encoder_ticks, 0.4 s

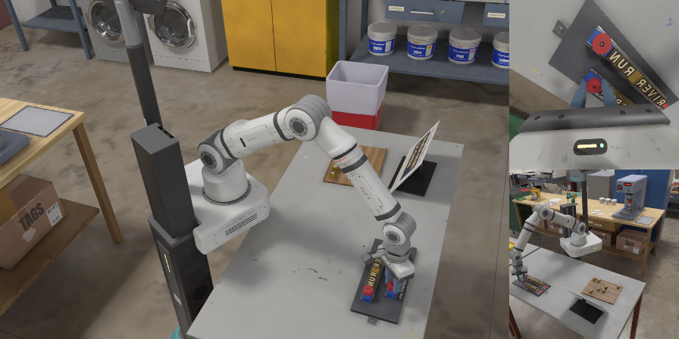R joints 74 51 89 0 40 -59, 225 -582 52, 0 0 -100, 27 96 0, 27. Torso joints 598. Base. Camera -589 -1168 1244, 44 66 -61, 79 -60 -9
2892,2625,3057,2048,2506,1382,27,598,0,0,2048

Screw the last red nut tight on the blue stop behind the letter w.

2894,2623,3060,2057,2506,1962,18,598,0,0,2048
